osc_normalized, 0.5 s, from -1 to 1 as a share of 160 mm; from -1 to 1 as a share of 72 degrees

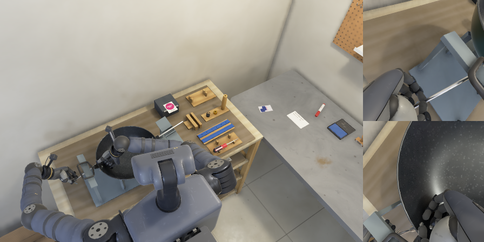R 547 120 177, 11 87 -49, 31 -50 -81, 3, tips 17 33 106, 18 60 108, 6 43 74, -10 40 66, -21 39 60. L 557 248 102, -65 -46 -60, -76 38 53, 0, tips 18 -39 105, 19 -53 107, 7 -45 63, -10 -42 56, -22 -41 51. Base. Camera -297 180 1478, 52 -33 -78, -51 -86 2

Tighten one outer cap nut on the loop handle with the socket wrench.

[0.003, -0.003, 0.000, 0.000, 0.000, 0.000, 0.92, 0.000, 0.000, 0.000, 0.000, 0.000, 0.000, 0.000, 0.000, 0.000, 0.000, 0.000, 0.000, 0.000, 0.000, 0.000, -0.001, -0.007, 0.007, 0.003, 0.023, -0.014, 0.99, 0.000, 0.000, 0.000, 0.000, 0.000, 0.000, 0.000, 0.000, 0.000, 0.000, 0.000, 0.000, 0.000, 0.000, 0.000, 0.000, 0.000, 0.000]
